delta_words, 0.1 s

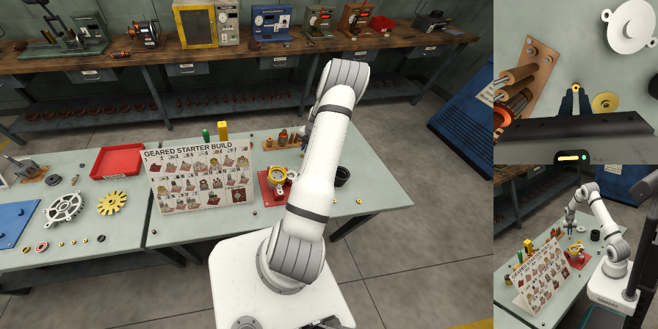R 309 727 649, 0 100 0, 70 0 -71, 10. Base. Head -15 53. Camera 782, 0 80 60, 100 0 0

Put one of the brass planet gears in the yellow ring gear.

R left 1 down 16 open 24 B500500500 E500500
